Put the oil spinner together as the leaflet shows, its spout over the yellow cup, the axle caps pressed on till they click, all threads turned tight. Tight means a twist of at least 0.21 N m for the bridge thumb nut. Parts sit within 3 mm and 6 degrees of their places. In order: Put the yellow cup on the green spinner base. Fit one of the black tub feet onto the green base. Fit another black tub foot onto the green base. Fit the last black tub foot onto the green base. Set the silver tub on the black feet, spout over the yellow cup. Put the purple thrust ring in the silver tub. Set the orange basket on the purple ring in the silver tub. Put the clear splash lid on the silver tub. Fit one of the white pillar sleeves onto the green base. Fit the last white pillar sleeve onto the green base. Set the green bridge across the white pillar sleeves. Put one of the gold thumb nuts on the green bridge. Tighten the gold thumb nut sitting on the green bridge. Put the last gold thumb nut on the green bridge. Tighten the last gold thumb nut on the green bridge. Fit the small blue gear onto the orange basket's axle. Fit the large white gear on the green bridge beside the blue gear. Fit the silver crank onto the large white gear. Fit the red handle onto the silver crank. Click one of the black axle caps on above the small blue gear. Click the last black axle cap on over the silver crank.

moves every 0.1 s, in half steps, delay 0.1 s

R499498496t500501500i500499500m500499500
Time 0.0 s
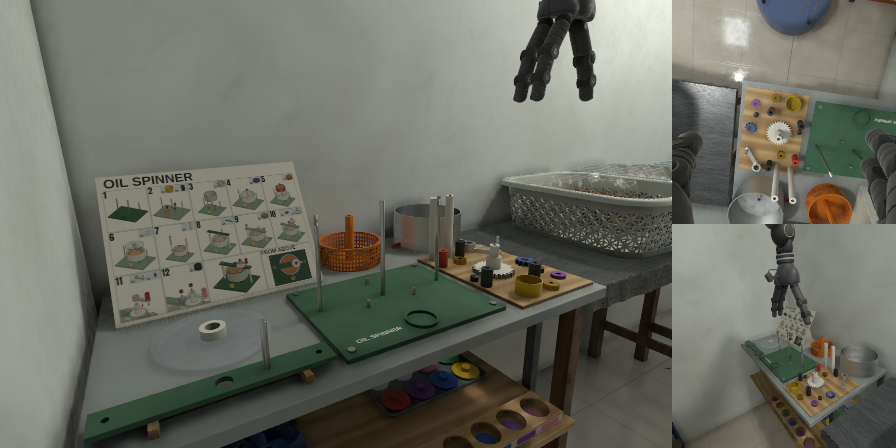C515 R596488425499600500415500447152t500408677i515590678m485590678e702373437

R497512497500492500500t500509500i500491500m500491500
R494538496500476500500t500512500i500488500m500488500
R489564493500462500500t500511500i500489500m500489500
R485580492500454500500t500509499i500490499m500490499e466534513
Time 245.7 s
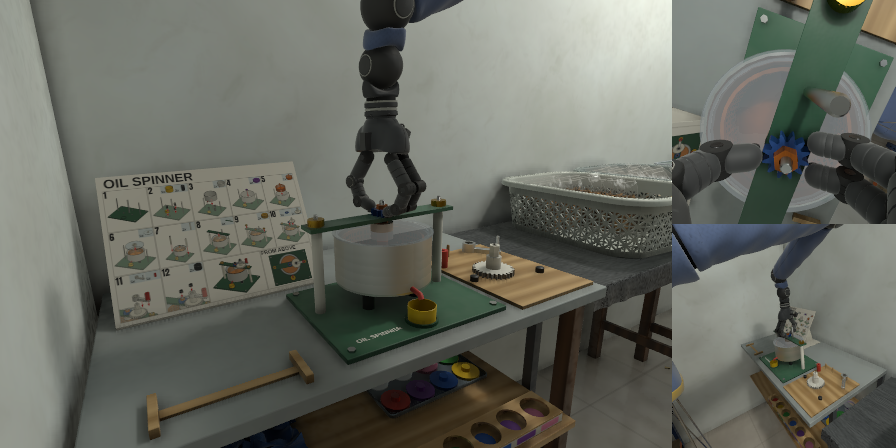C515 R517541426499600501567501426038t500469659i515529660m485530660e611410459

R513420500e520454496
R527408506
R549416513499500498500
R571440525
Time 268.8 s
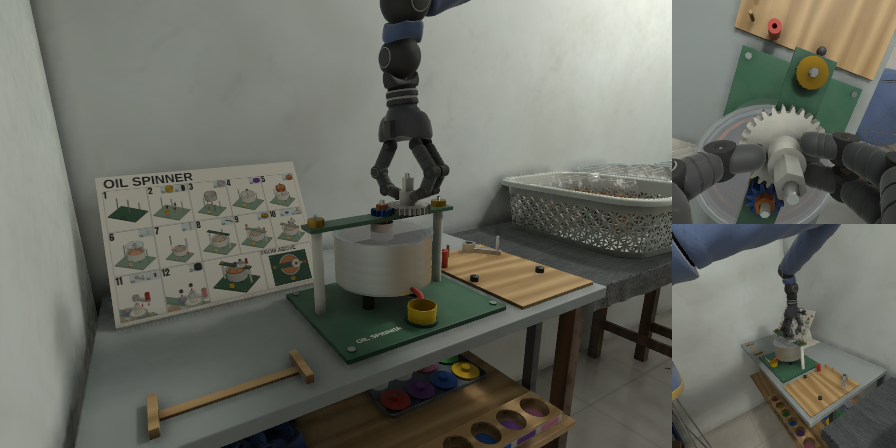C515 R531536434505600496568494427030t500472658i515523660m485527661e623407464

hold
hold
hold
R501470496
R502440499
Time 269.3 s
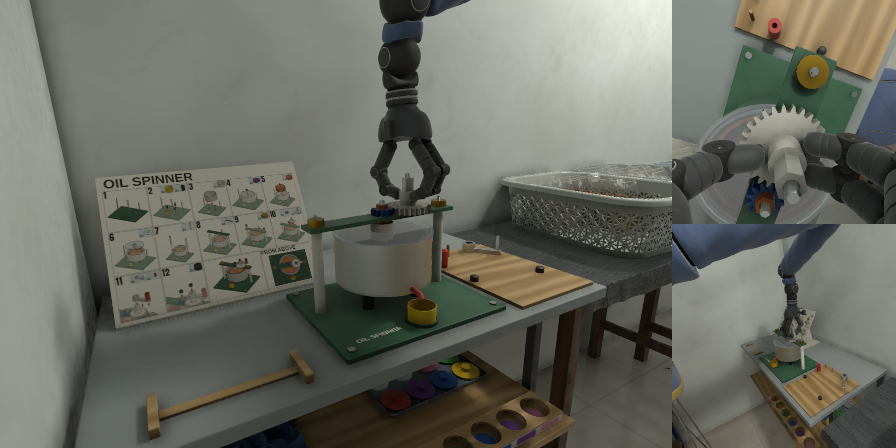C515 R531536433505600496568493427032t500472658i515526660m485526660e623407464

R511416509
R526412521499502498500i500501500
R535432535499518498500
R542464545502536499500e557492515
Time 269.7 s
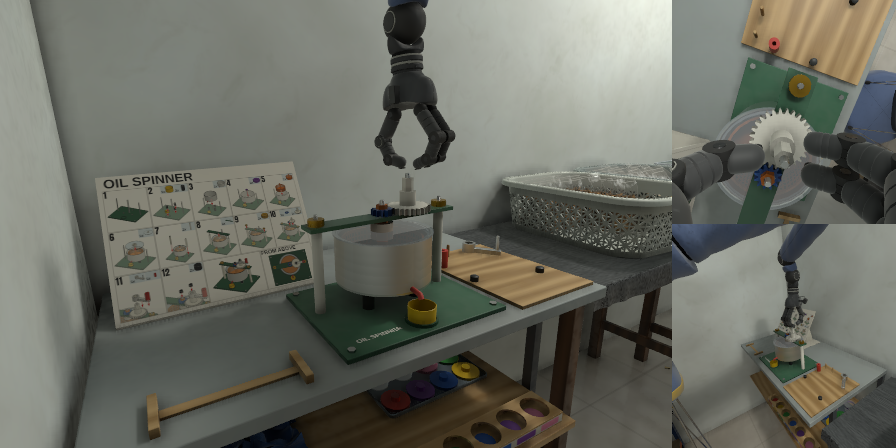C515 R534519437505600496566494425032t500472658i515526660m485526660e629399464

R545492546502554499500e559510520
R545506548502566499500e561524524
R554522556502570499500e566538527
R564532565502570499500e576544527
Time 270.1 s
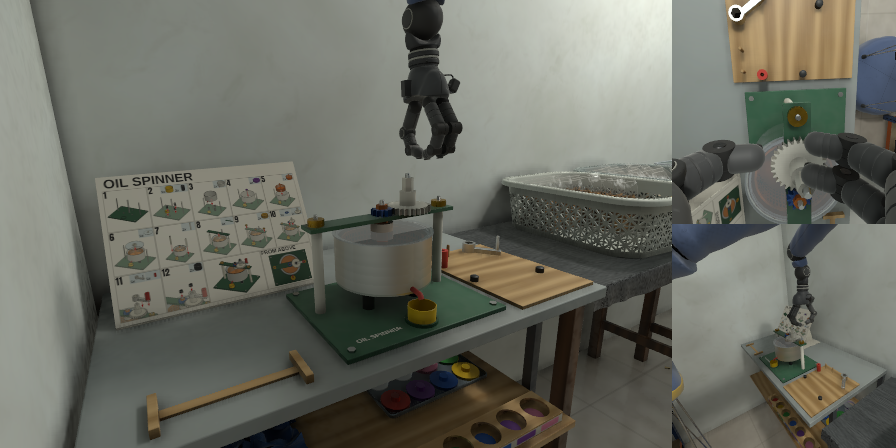C515 R544518448503600495530494405032t500472658i515527660m485526660e643400468

R567538570502568499500e582546526
R568538572504568499500e576544521
R567538570504568499500e578546519
R567538570503568501500e578542514
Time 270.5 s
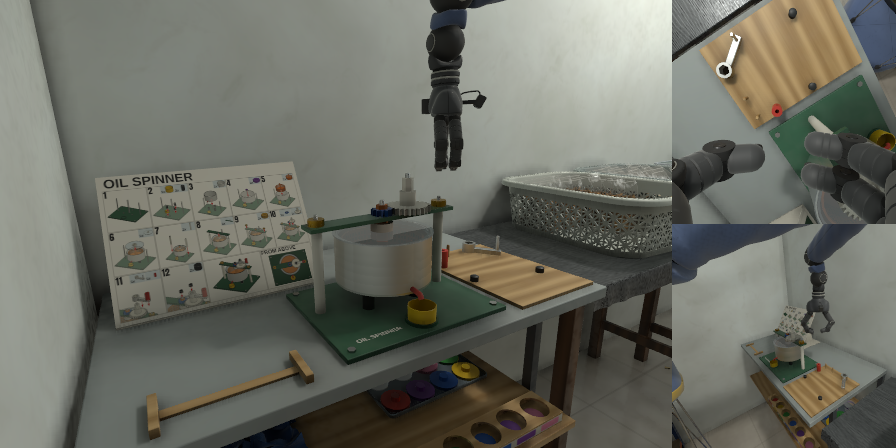C515 R558527464500600495479495402032t500472658i515527660m485526660e660409473

R564540567503568501500
R560538560504568499500
R548538550504570499500
R538540540504566501500
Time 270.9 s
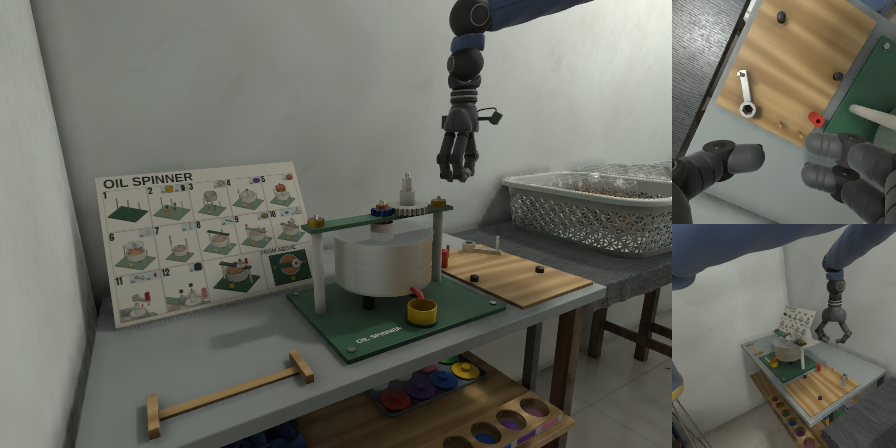C515 R572536478498600497433496426032t500472658i515527660m485526660e675417475

R538556538503546501500e533538504
R538576538502522499500e518540504
R531590530e510542505
R519594519e496548506
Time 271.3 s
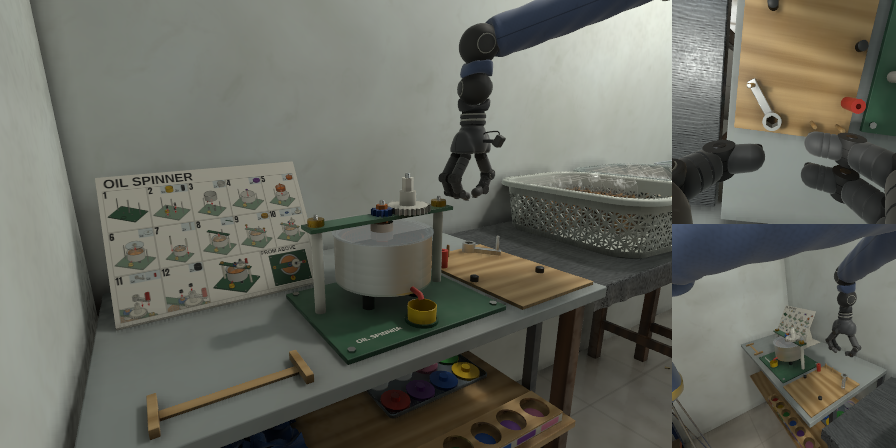C515 R580550487498600498415497448032t500472658i515527660m485526660e682425476

R511578507e493538504
R503554501
R499526498
R501506496
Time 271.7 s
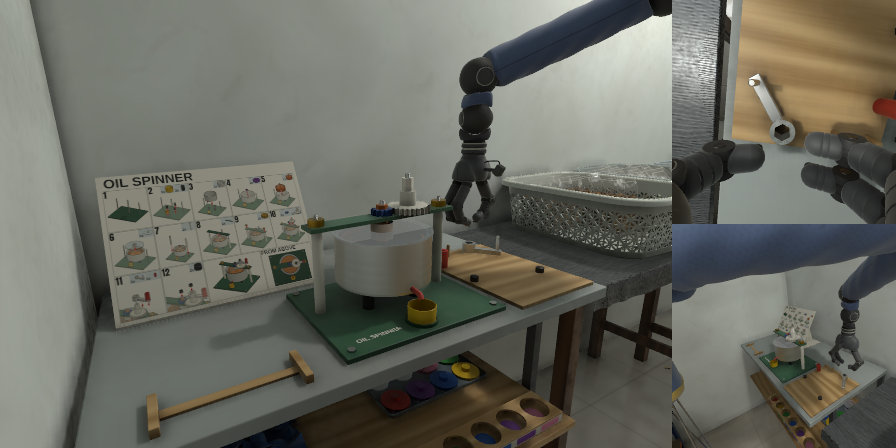C515 R581566490498600498415497447032t500472658i515527660m485526660e681433477

hold
hold
hold
hold
R499518498
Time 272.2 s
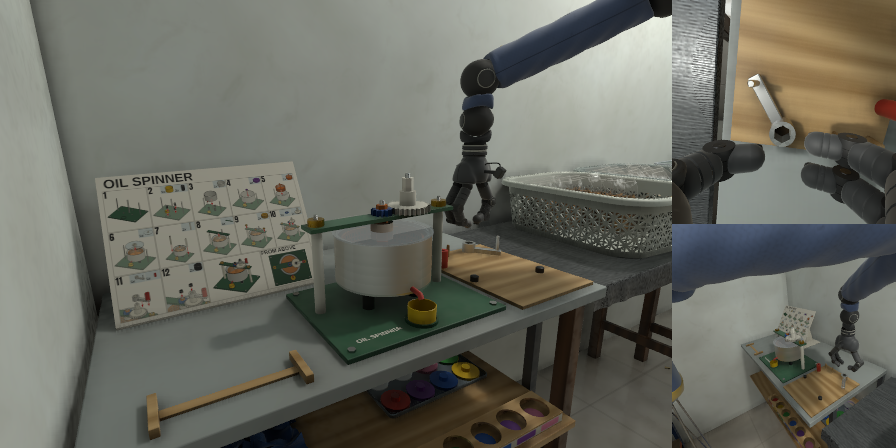C515 R581566489497600499415497447032t500472658i515527660m485526660e681433477

R501540497
R501550497
R501548497501500502500
R499544498e490524501
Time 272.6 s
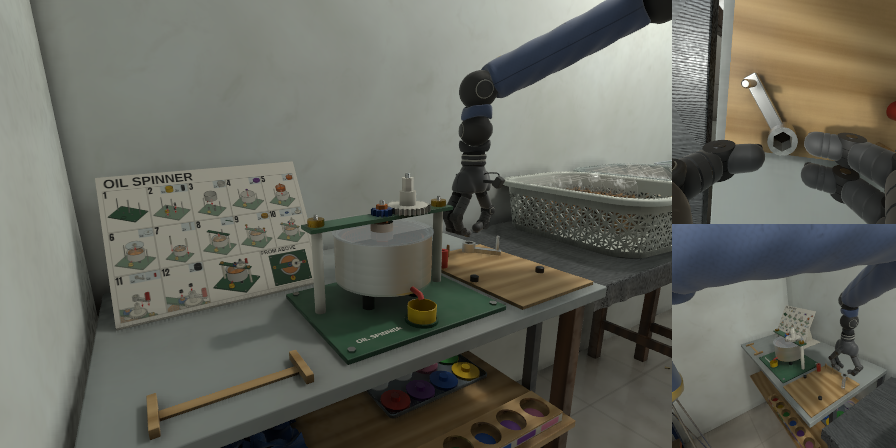C515 R581574489498600499415497447032t500472658i515527660m485526660e679437477

R501538497t500504500i500496500m500496500e485520501
R499522496t500511500i500489500m500489500
R501508496t500502500i500499500m500498500
Rt500504498i500497498m500497498
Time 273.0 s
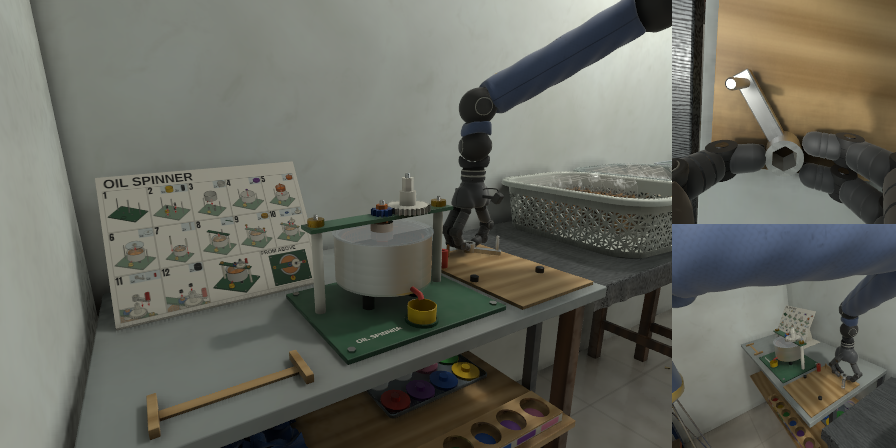C515 R581582490497600499415497447025t500476658i515524660m485523660e677441477

Rt500506496i500495496m500497496
Rt500505497i500495497m500497497
Rt500505498i500495498m500497499
Rt500504499i500495499
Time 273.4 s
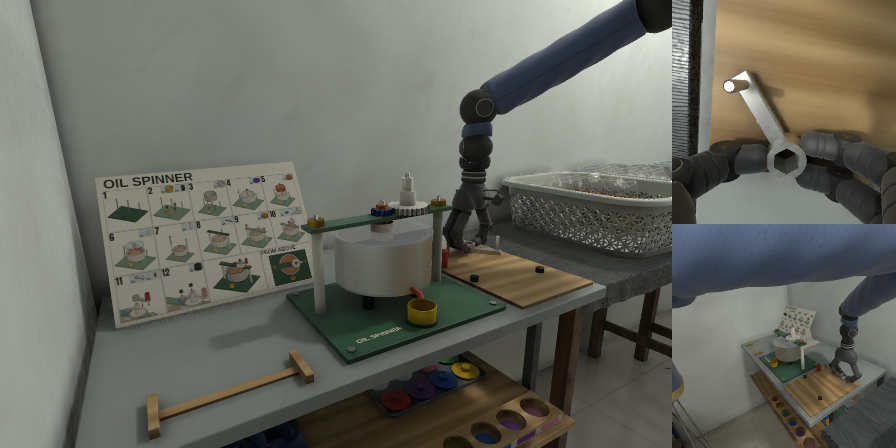C515 R581583489497600499415497447022t500478657i515523659m485521659e677441477

hold
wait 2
R499468498
R499438498
R499408496t500505498m500497499e514460498
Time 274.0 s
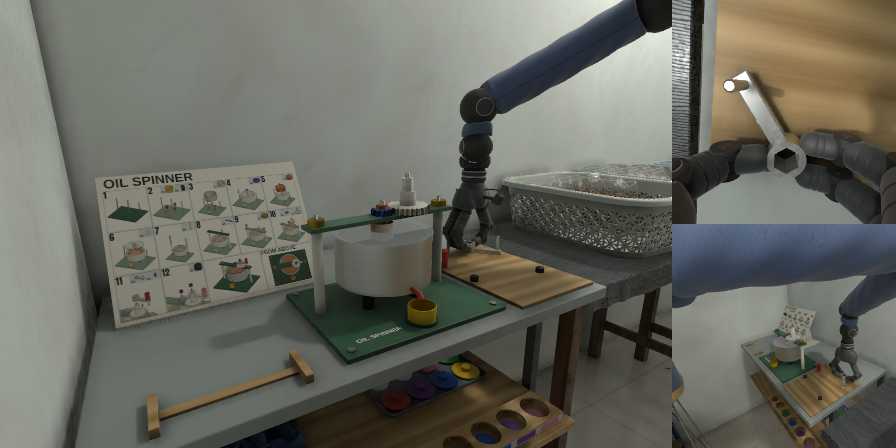C515 R581579489496600499415496447022t500477658i515523660m485521659e679439477

R497392491e518450496
R488384483t500506498i500494498m500496499
R479390473t500507497i500493497m500495498
R467396463499492498500
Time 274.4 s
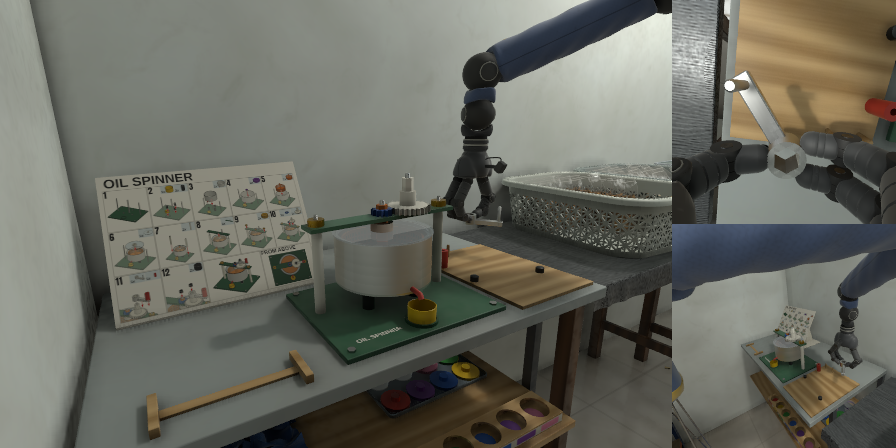C515 R580560488496600499415496447022t500478658i515523660m485521659e683431476

R458406451499482498500t500508497i500491497m500494498e467454496
R446416440499466498500e450452495
R440426431499456498500e439456495
R435438424499454498500e430464493
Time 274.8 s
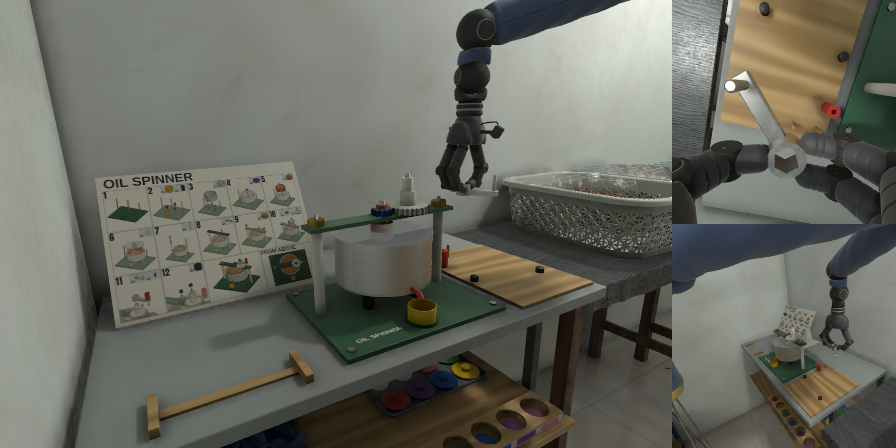C515 R572540478496600499423496436021t500478658i515523660m485521660e678421475

R433446423499458498500e428464492
R432450421499462498500
R432450421499464498500
R432450421500464500500e423466483
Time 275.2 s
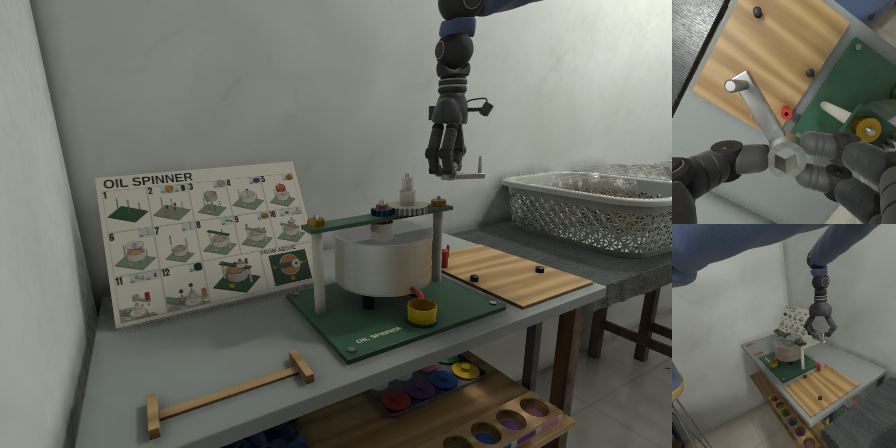C515 R558529463498600498447497415021t500478658i515523660m485521660e663412474

R431450419498462501500e421436471
R431450419498462501500e419432466
R432452421500464500500e420452467
R436466426500464500500e424474473
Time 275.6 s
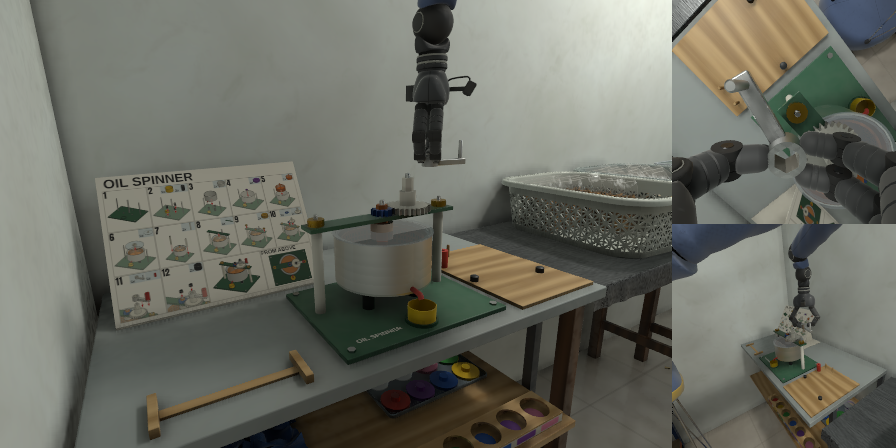C515 R541517444499600498475498403021t500478658i515523660m485521660e641398466

R445486434500466500500e431488476
R463514457500480500500
R483534480
R497530492
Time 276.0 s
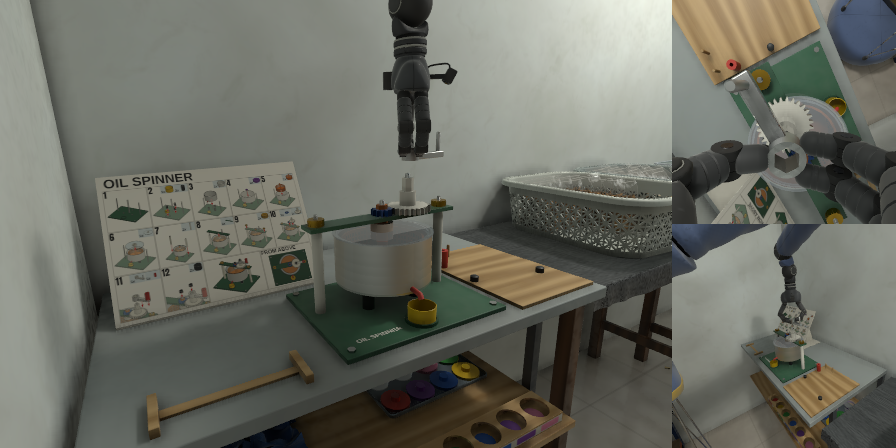C515 R531516433500600498494498400021t500478658i515523660m485521660e631396463

R501512497
hold
R501496496
hold
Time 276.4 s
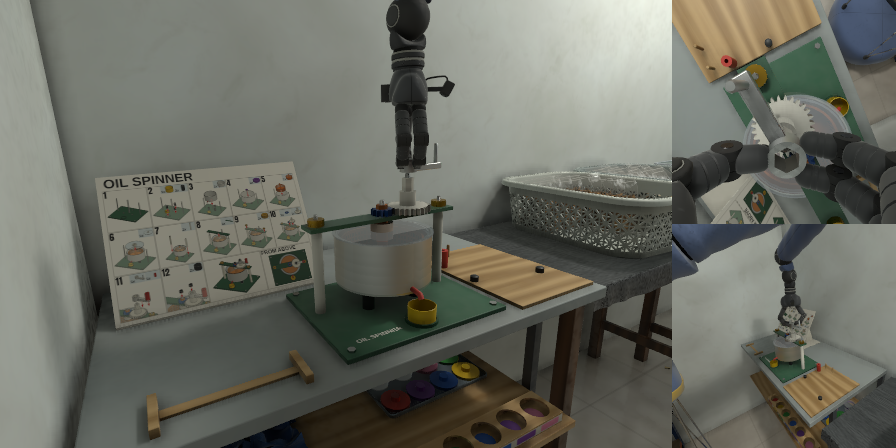C515 R531520433499600498494498400021t500478658i515523660m485521660e630399463

hold
Ri500491495
hold
hold
R501496497500498500500
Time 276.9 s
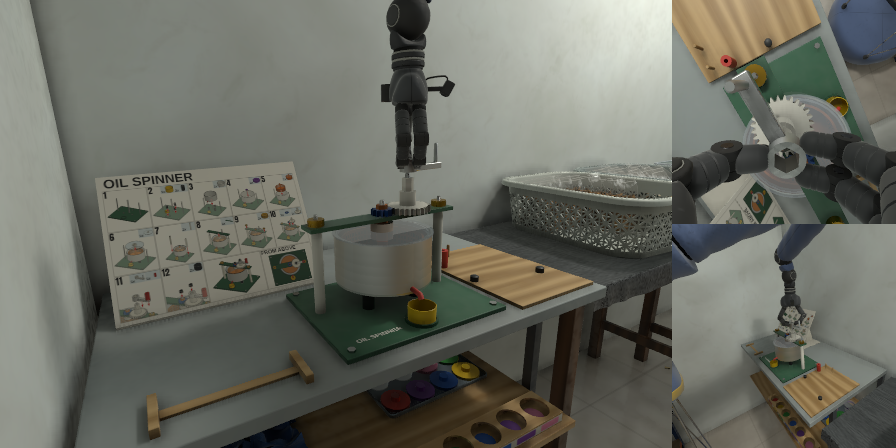C515 R530520433499600498494498400021t500478658i515523660m485521660e630399463

hold
R501498497500500500500
hold
hold
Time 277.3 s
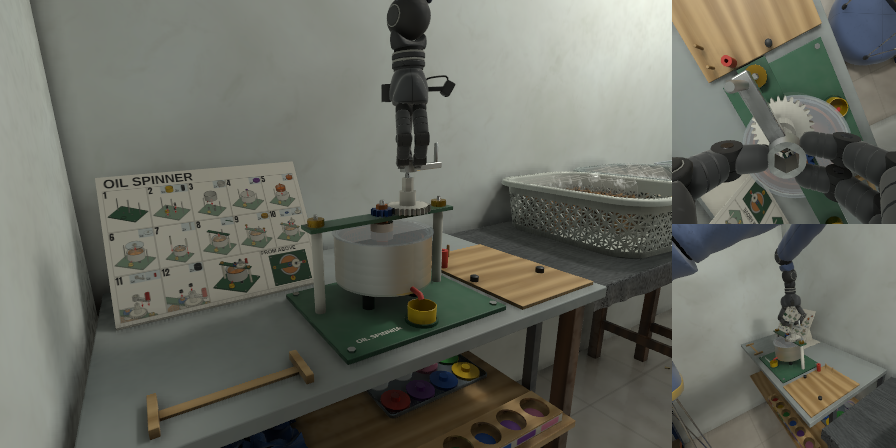C515 R531521433499600498495497400021t500478658i515523660m485521660e630399464

R502500499496502506500
R503506501492504513500
R505510503490504516500
R507510502492502513500
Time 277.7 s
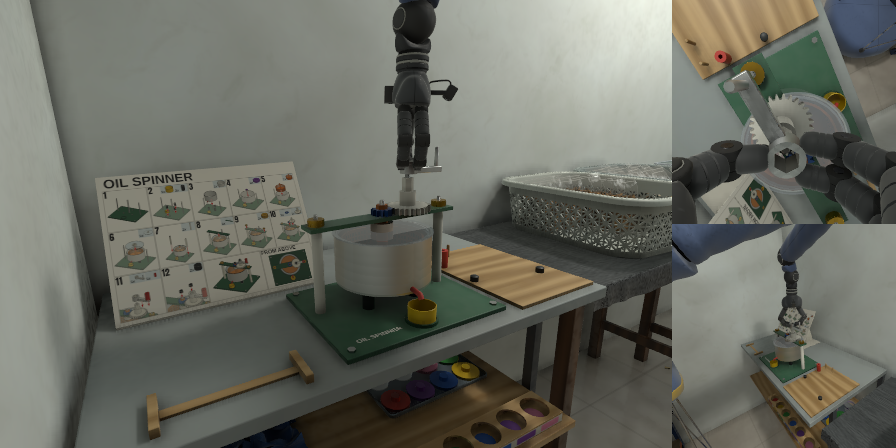C515 R531522433493600494493493400021t500478658i515523660m485521660e635401466

R503506497494500508500
R499502496
R496500495
R496500493
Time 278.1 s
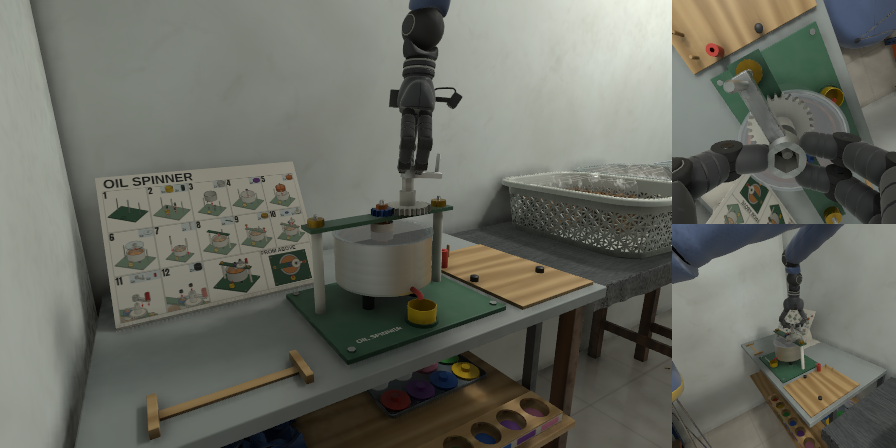C515 R531523434489599490493490401021t500478658i515523660m485521660e641405469

R496498493
R494500496502500499500
R497502497504500492500
R499500496506500487500e456480483
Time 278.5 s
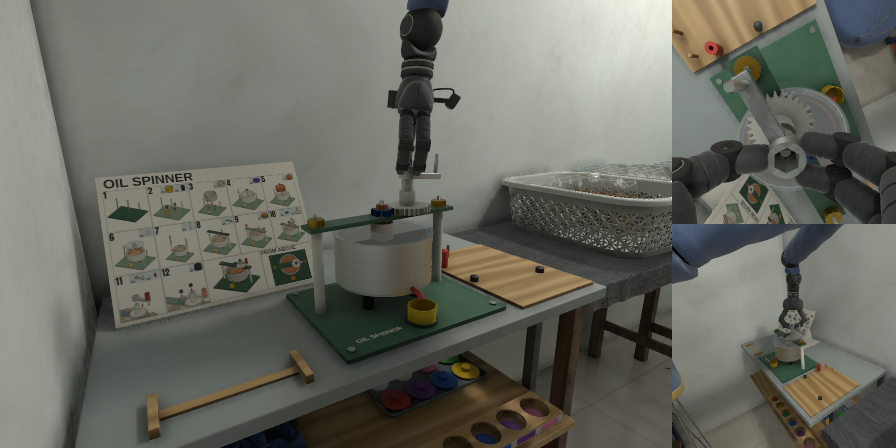C515 R530524433489599491493490401021t500478658i515523660m485520660e640406468

R499500496508500487500
R501500497508500487500
hold
hold
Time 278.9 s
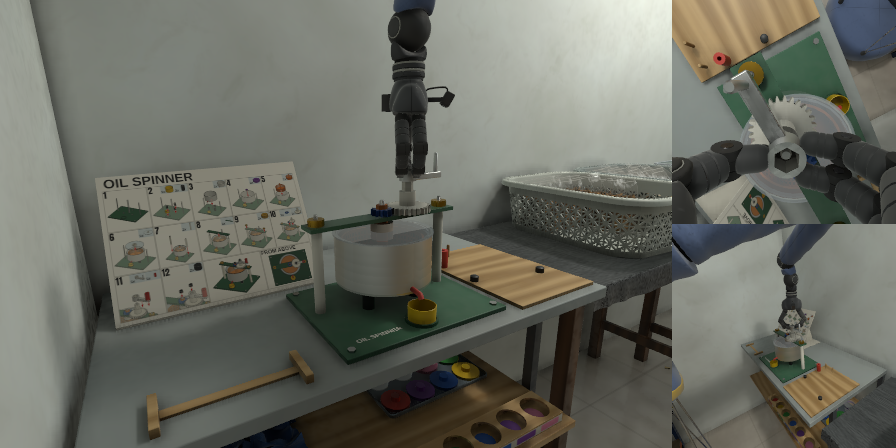C515 R530525433499600496492496400021t500478658i515523660m485520660e631402465

hold
R501496497502500499500
R501498496
R501510496499502498500
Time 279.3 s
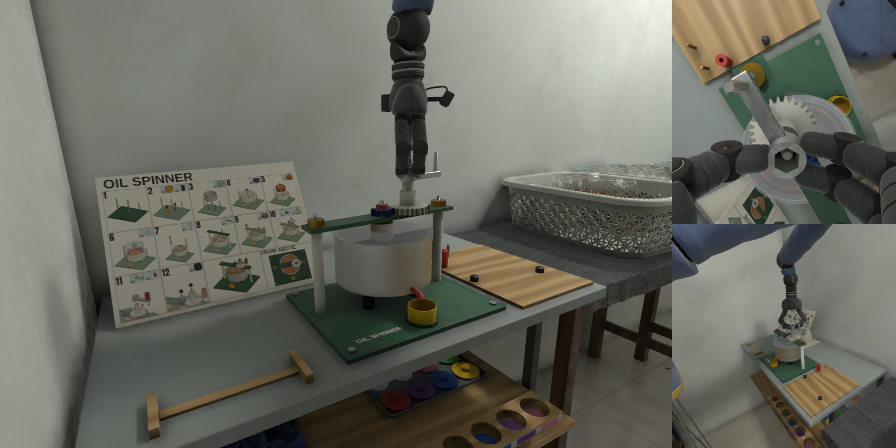C515 R530525433499600496492496400021t500478658i515523660m485520660e630401464

R499522496500504500500
R499524498
R501516497t500506497i500493496m500496499
Rt500502499i500497499m500499500
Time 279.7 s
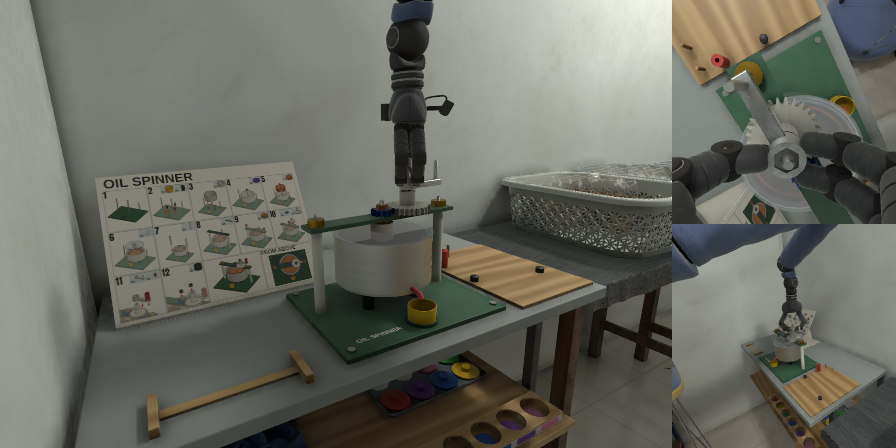C515 R530529433499600496490496401021t500478658i515523660m485520660e629404465

R501496496t500499500i500501500m500501500
Rt500498500i500502500m500502500
R499494498t500497500i500503500m500504500
Rt500496500i500504500m500504500
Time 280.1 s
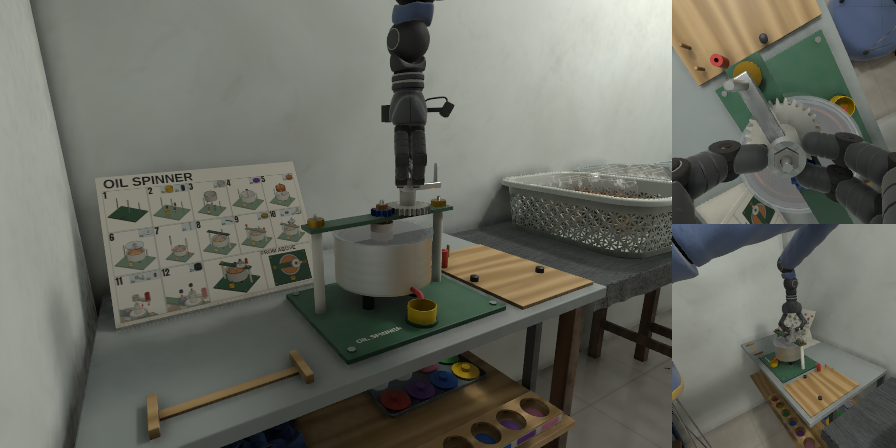C515 R530530433499600496491496401025t500476658i515525660m485522660e629405465

hold
Rm500503500
R501494497i500499500
R504470499t500499500
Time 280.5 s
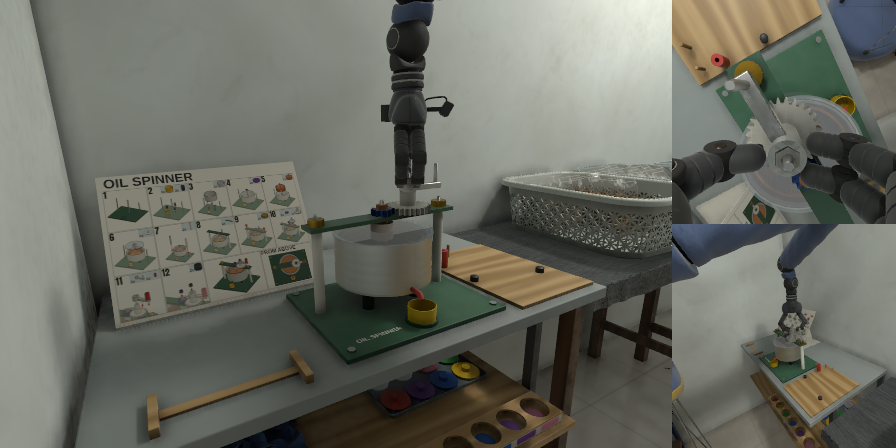C515 R530529433499600496491496401032t500473658i515528660m485526660e629404465

R507444502500502500500t500503500i500496500m500497500
R518432515500512500500t500502500i500499500m500498500
R532438532500524500500t500505499i500498499m500496499e551476507
R542456543497544499500t500499500m500499500e561490514
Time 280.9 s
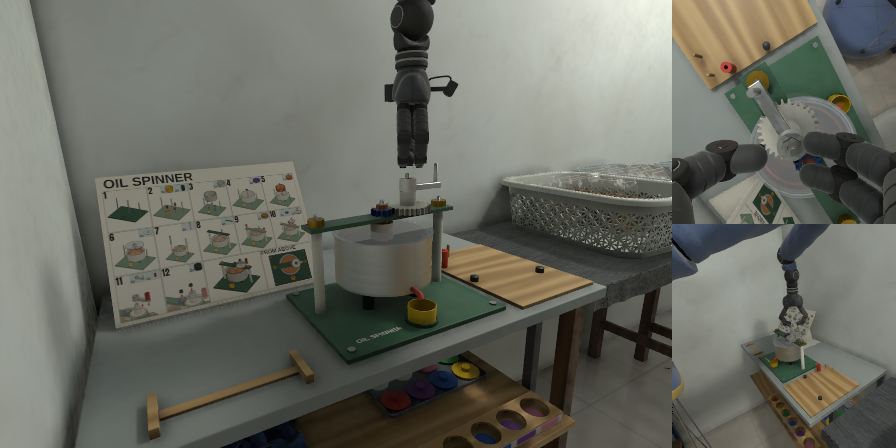C515 R533519436498600497485496401028t500474658i515525660m485525660e633400465

R547478548497562499500t500502499i500496499m500497499e565510519
R552492556500570500500t500499500i500499500m500499500e573522522
R559500563500572500500t500502499i500498499m500497499e579526522
R557508559498572501500t500500501i500500501m500499500
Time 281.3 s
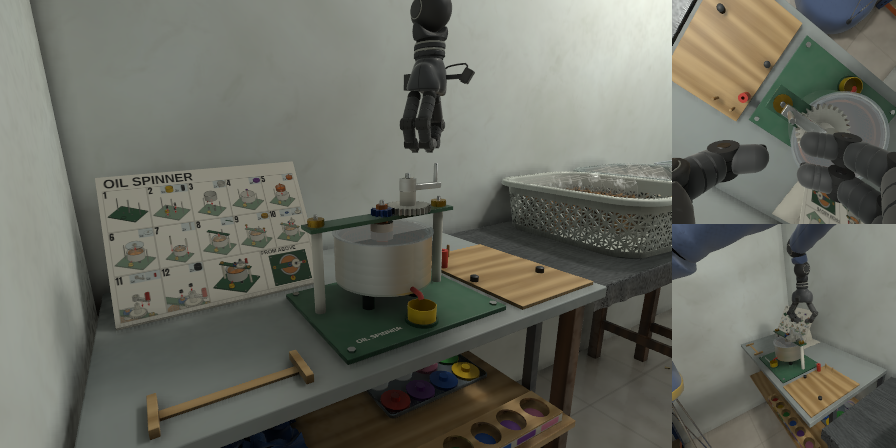C515 R545515450496600496437494422025t500476658i515523659m485522660e653401470

R554522554498570501500m500501501
R547544546500558500500
R540564537500542500500e539546515
R525586525502522499500e517548513
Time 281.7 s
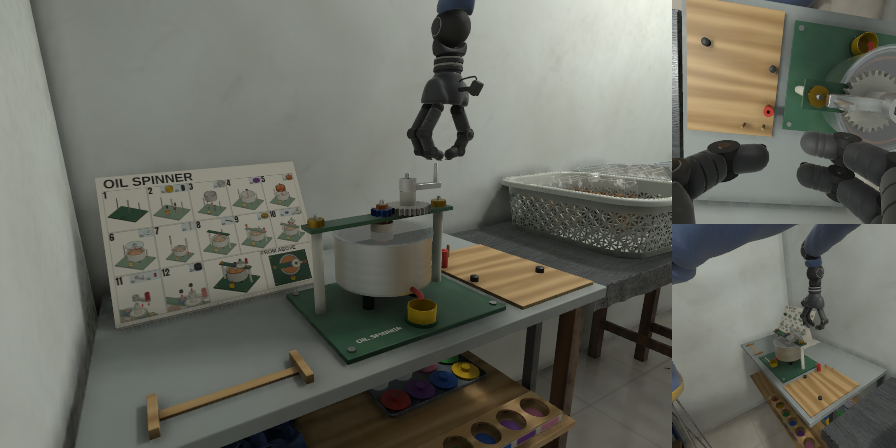C515 R555522460494600497412493453025t500475658i515523660m485523660e663408473

R513598513e497552511
R507606502e491558511
R504606499e484560509
R501606497e482558508
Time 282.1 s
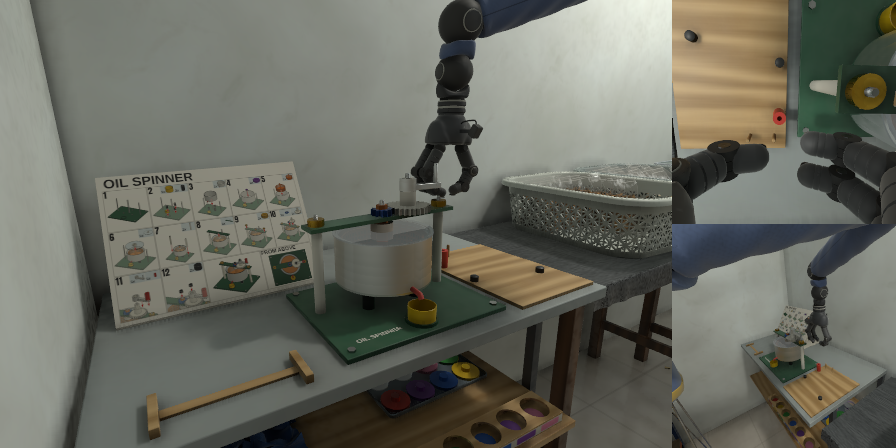C515 R557544463494600497409494459025t500475658i515523660m485523660e664418475

R501602496e481556506
R501582496
R501556496
R499526496
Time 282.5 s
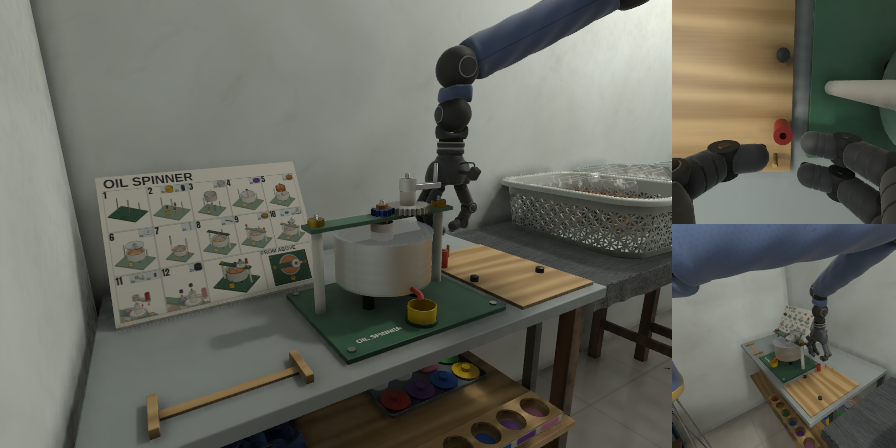C515 R558564463495600498409494459025t500475658i515523660m485523660e659429476

hold
hold
hold
hold
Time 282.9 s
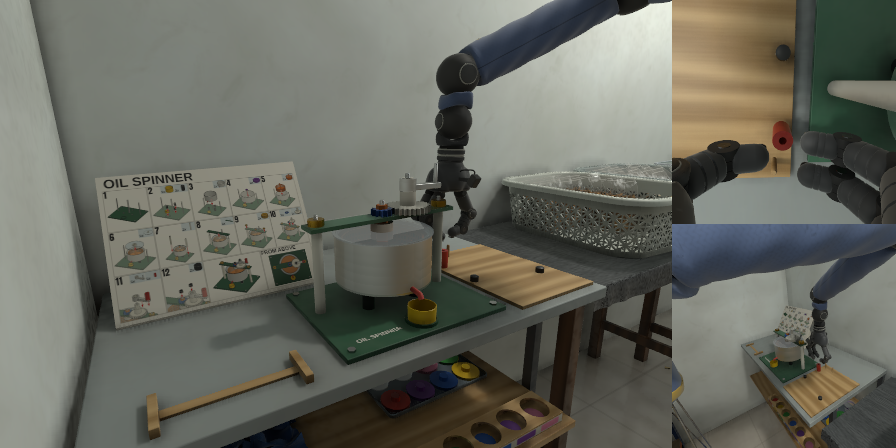C515 R557566463494600498409494458025t500475658i515523660m485523660e659431476

hold
R497496497
hold
hold
hold
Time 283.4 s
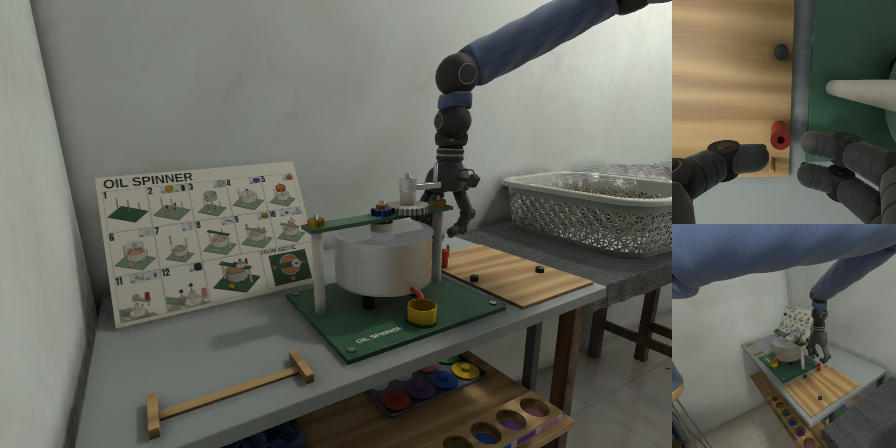C515 R557566463494600498409494458025t500475658i515523660m485523660e659431476

R501514497
R502532499
R502540499
R499538498e494522502
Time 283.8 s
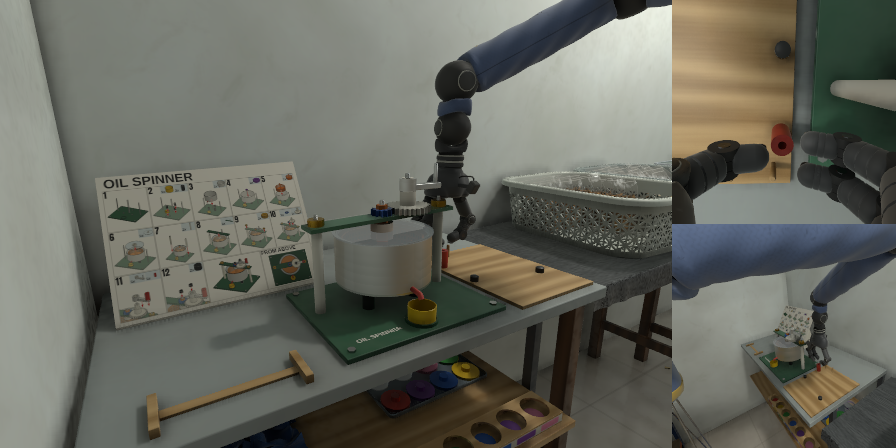C515 R557571463494600498409494458025t500475658i515523660m485523660e658434476

R501534496e492520501
R501530496t500504500i500496500m500495500e492518501
R501518497t500505500i500495500
R500506500i500495500m500495500
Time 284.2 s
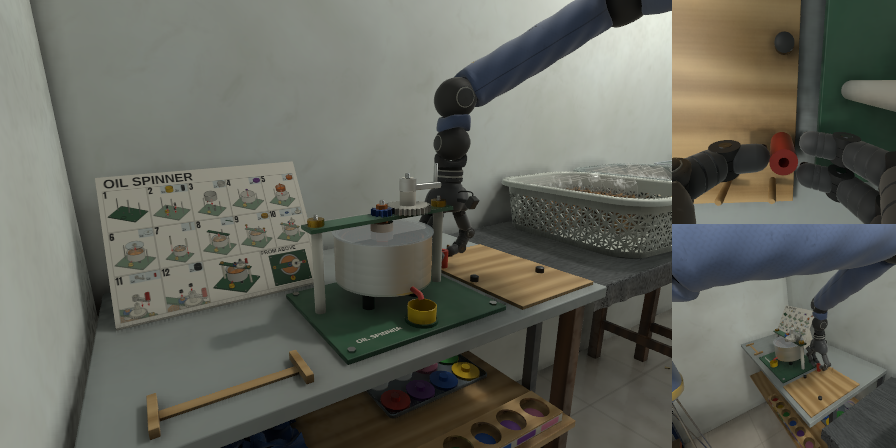C515 R557578463494600498409494458022t500477658i515522660m485521660e656437477

R501500497t500503500i500495500m500495500
Rt500498500i500495500m500499500
Ri500495500
Rt500501499i500499499m500498499
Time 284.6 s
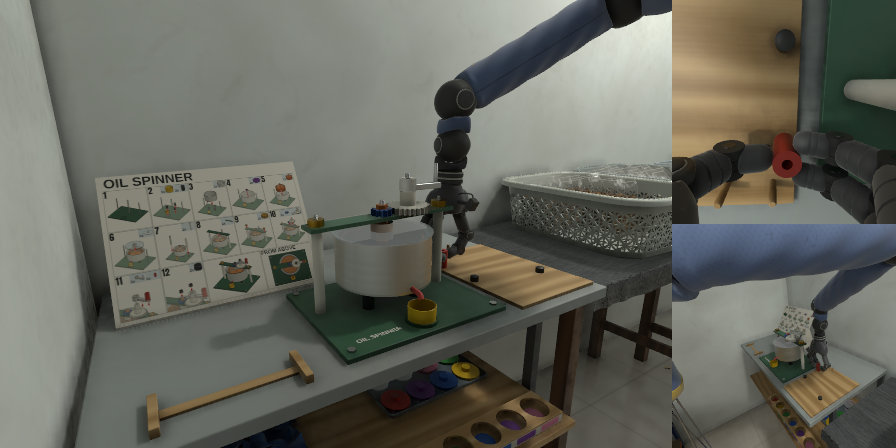C515 R557579463494600498409494458016t500479659i515516661m485518661e656438477

R499498498498500501500t500505498i500499498m500496498
Ri500499498
R501496497500500500500i500498499
Ri500497499m500496498
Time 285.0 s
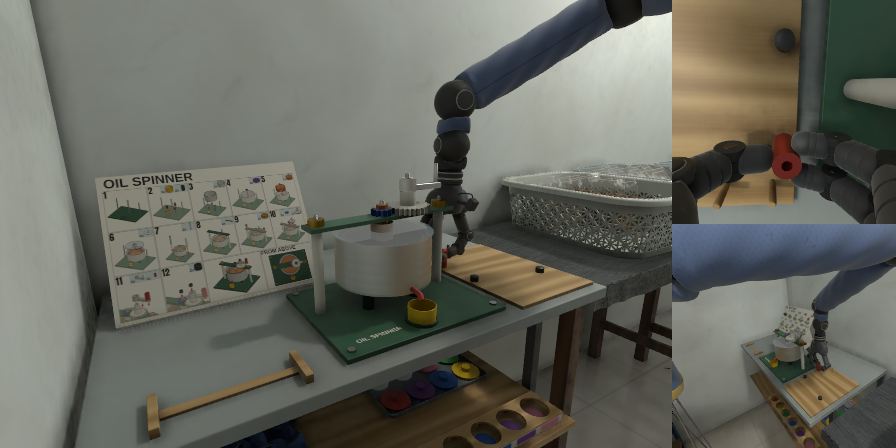C515 R557579463494600497409493458013t500480658i515515659m485517660e656438477

Rt500504499i500496499m500495498
hold
Rt500505498
Ri500496498m500495498
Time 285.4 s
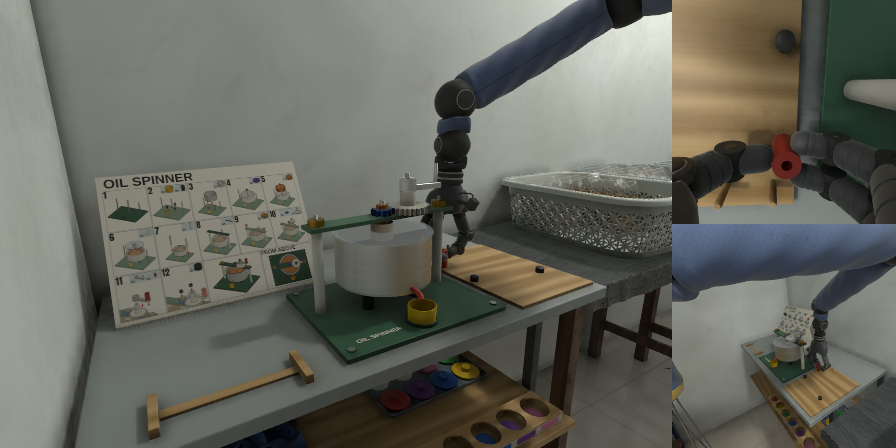C515 R557579463494600497409493458012t500481658i515515660m485516660e656438477

hold
hold
R499472498t500505498i500495498
R499444498m500494498
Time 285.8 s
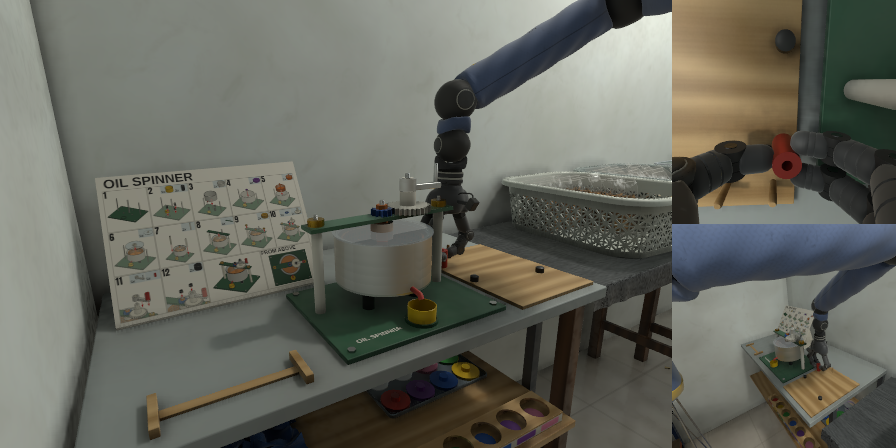C515 R557579463494600497409493458012t500481658i515515660m485516660e656438477

R501416497t500506497e516458499
R501400496i500495497m500494497e516450497
R499392496e522448497
R499390496e520452496
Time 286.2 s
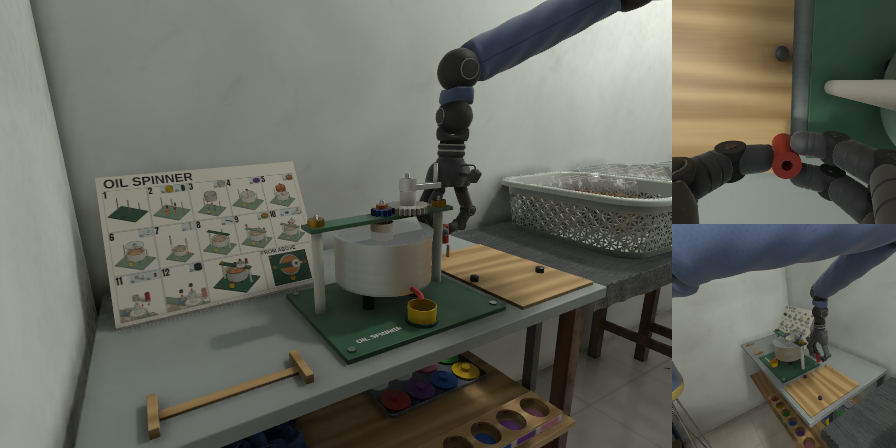C515 R557558463493600498409493458012t500481658i515515660m485516660e661427476

R500392500m500494497e515450493
R499392498e515452493
R499392498e514450491
R499390496
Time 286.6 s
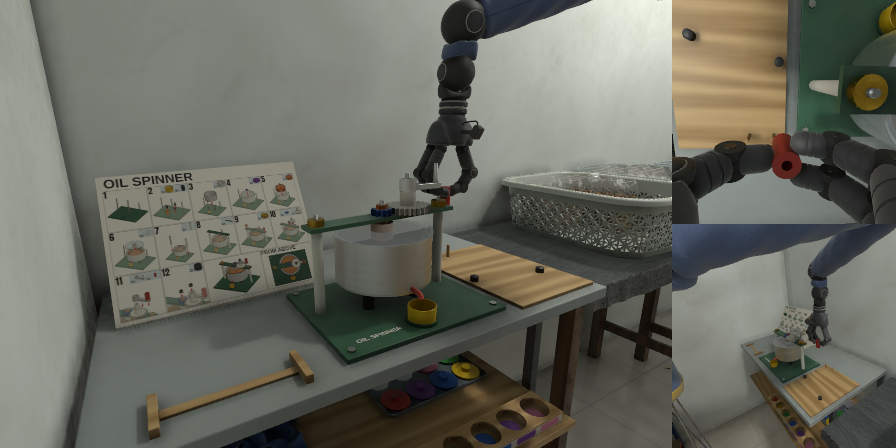C515 R557535463493600498409493458012t500481658i515515660m485515660e666416475

R497392492
R493396485e501456489
R481414460499498498500e482438483
R466436435e457434478
